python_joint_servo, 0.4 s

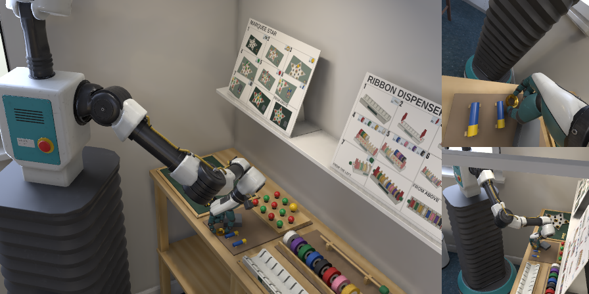R joints -14 54 83 90 -86 -116, 215 -455 20, 0 0 -100, -22 98 0, 15, tips 16 26 124, 15 69 125, 7 43 66, -10 40 59, -21 40 53. Torso joints 447. Base. Camera -1188 -743 1160, 85 18 -49, 21 -98 1
arm.servo_j([-0.244, 0.934, 1.446, 1.570, -1.506, -2.016])
arm.gripper.move(0.015)
arm.move_thumb(0.016, 0.026, 0.124)
arm.move_index(0.015, 0.069, 0.125)
arm.move_middle(0.007, 0.043, 0.066)
arm.move_ring(-0.010, 0.040, 0.059)
arm.move_little(-0.021, 0.040, 0.053)
torso.move(0.447)
base.move(0.000, 0.000, 0.000)

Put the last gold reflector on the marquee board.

arm.servo_j([-0.283, 1.022, 1.544, 1.659, -1.455, -1.919])
arm.gripper.move(0.001)
arm.move_thumb(0.015, 0.032, 0.123)
arm.move_index(0.016, 0.061, 0.124)
arm.move_middle(0.007, 0.044, 0.064)
arm.move_ring(-0.010, 0.041, 0.057)
arm.move_little(-0.021, 0.041, 0.051)
